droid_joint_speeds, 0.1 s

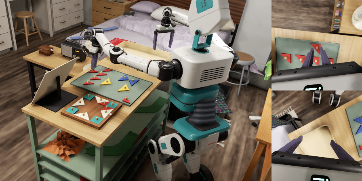R joints 107 11 -87 60 -79 104 -129, 544 -70 961, 0 0 -100, 0 100 0, 128. L joints 89 37 -77 39 -105 94 50, 626 443 834, 7 8 -99, 76 -65 0, 27. Torso joints 230. Base. Camera -965 1003 1687, 74 -43 -52, -46 -89 8

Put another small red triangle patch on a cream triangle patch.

[0.00, 0.00, 0.00, 0.00, 0.00, 0.00, 0.00, 0.00, 0.01, -0.06, 0.00, -0.11, -0.01, -0.02, -0.05, 0.79, 0.000, 0.000, 0.000, 0.00]
